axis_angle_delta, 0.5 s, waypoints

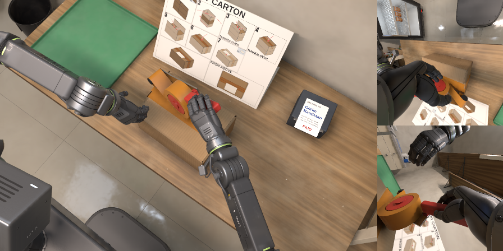R 540 -58 266, 68 51 -53, -3 74 67, 17, tips 14 36 103, 17 67 105, 3 64 105, -11 61 102, -24 62 91. L 440 100 265, 69 30 -65, 21 79 58, 43, tips 13 -12 104, 18 -67 105, 3 -67 105, -11 -67 102, -23 -69 92. Base. Camera 192 -275 1182, 29 21 -93, 59 -81 0

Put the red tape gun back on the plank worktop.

right position: 0.7 -2.6 2.0; rotation: 0.64 0.63 -0.43 6.7; gripper: 0.2; thumb: 0.2 2.4 -1.3; index: 0.0 -1.5 -0.3; middle: 0.0 -0.8 -0.2; ring: 0.0 -0.2 0.0; little: 0.0 0.0 0.0
left position: 0.0 0.1 0.0; rotation: -0.91 -0.36 0.23 0.5; thumb: 0.0 0.0 0.0; index: 0.0 0.0 0.0; middle: 0.0 0.0 0.0; ring: 0.0 0.0 0.0; little: 0.0 0.1 -0.1
base: 0.0 0.0 0.0
